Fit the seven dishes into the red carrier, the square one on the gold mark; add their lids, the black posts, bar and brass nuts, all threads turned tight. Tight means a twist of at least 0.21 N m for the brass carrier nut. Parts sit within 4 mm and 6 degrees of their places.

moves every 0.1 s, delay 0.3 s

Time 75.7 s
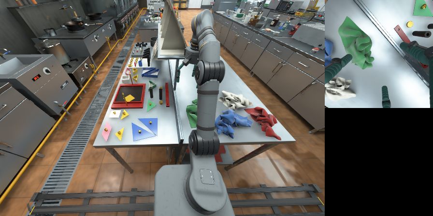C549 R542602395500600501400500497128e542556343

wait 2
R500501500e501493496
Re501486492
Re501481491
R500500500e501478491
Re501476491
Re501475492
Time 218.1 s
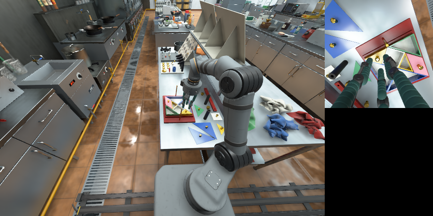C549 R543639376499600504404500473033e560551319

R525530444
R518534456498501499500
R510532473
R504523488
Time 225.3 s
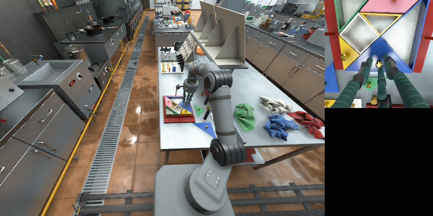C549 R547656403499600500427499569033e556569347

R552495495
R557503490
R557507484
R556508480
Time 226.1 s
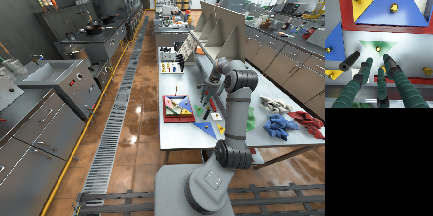C549 R583650395499600500427499569033e574565339

R531514474
R520513483
R508508492
R503503497
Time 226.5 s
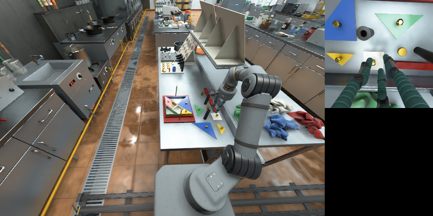C549 R602656382499600500427499569033e586563330

hold
hold
hold
hold
R499503501499499499500
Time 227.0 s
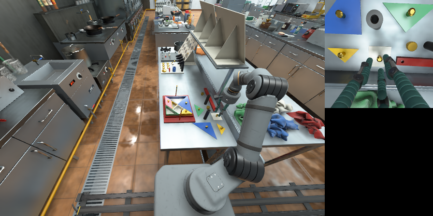C549 R606659379499600500427499569033e590563327

R499508502
R499514502
R500517500
R501515499
R500511500
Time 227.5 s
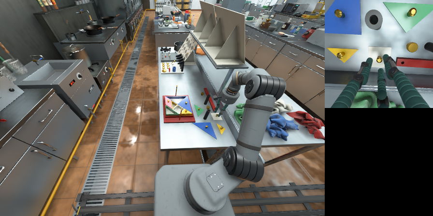C549 R606660379500600499427501568033e589564328

hold
R500502500
R500500500
hold
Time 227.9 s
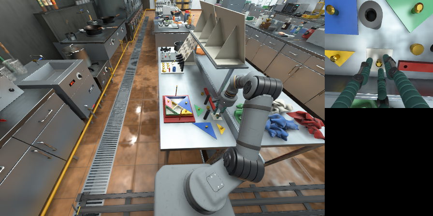C549 R606667379500600499427501568033e590566330

hold
hold
R500500500500500500475
hold
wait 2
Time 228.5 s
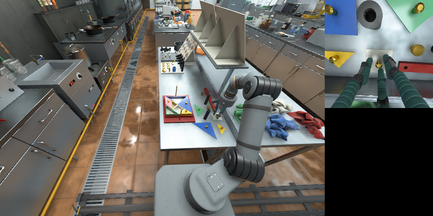C549 R606667379500600499427501568033e590566330

hold
hold
hold
hold
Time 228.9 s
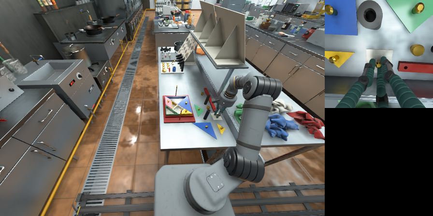C549 R606667379500600499427501568016e590566330

R500492500
R500478501
R498462505500498500500
R493450511500495500500
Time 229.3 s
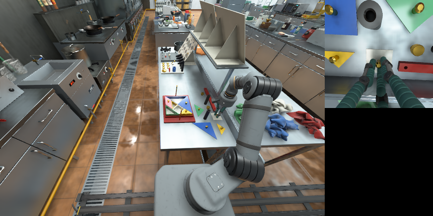C549 R606667379500600499427501568015e590566330

R483447515500491500500
R470451515499486500500
R457462513499484499500
R447474510499483499500
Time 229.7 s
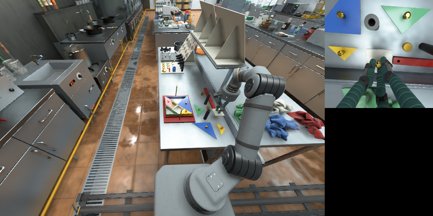C549 R604653382500600500424500566015e587562328

R441485508499482500500
R439495507499483501500e473499505
R438503506500483501500e474501505
R439508504500483501500
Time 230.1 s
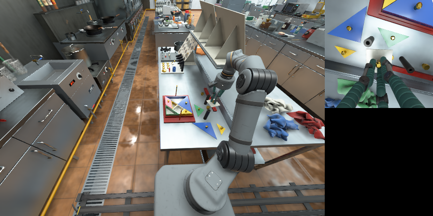C549 R587636387501600500412501547015e577557329

R439512503500483501500
R440515504500483500500
R441518502500484500500
R444520499500487501500
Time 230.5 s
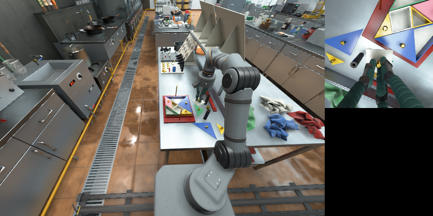C549 R561636390501600500403501523015e564557332

R458523497500492501500
R480525498501497501500
R497520499
R503509500
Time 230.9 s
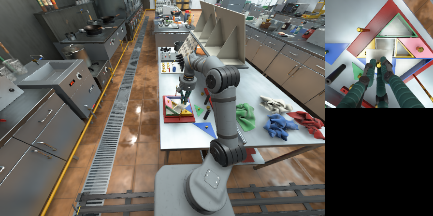C549 R536644391501600499400501500015e551559336

hold
hold
R500507500
R500515500
